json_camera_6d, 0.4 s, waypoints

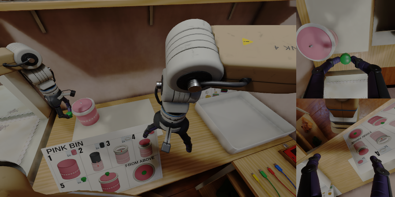R 60 143 393, 0 71 70, -95 -23 23, 126, tips 0 -74 146, 0 74 147. L -409 77 607, 1 72 70, 23 68 -70, 24, tips 0 20 146, 0 -20 146. Base. Camera 682, 0 -71 -70
{"right": {"position": [0.060, 0.143, 0.393], "rotation": [-0.325, 0.663, -0.674, -0.946, -0.228, 0.232], "gripper": 0.126, "thumb": [0.000, -0.074, 0.146], "index": [0.000, 0.074, 0.147]}, "left": {"position": [-0.409, 0.077, 0.607], "rotation": [0.972, -0.173, 0.160, 0.235, 0.676, -0.699], "gripper": 0.024, "thumb": [0.000, 0.020, 0.146], "index": [0.000, -0.020, 0.146]}, "base": [0.000, 0.000, 0.000]}

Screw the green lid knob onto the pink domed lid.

{"right": {"position": [0.060, 0.143, 0.393], "rotation": [-0.325, 0.663, -0.674, -0.946, -0.227, 0.231], "gripper": 0.126, "thumb": [0.000, -0.074, 0.146], "index": [0.000, 0.074, 0.147]}, "left": {"position": [-0.400, -0.003, 0.665], "rotation": [0.937, -0.247, 0.246, 0.348, 0.652, -0.674], "gripper": 0.009, "thumb": [0.000, 0.011, 0.142], "index": [0.000, -0.007, 0.141]}, "base": [0.000, 0.000, 0.000]}
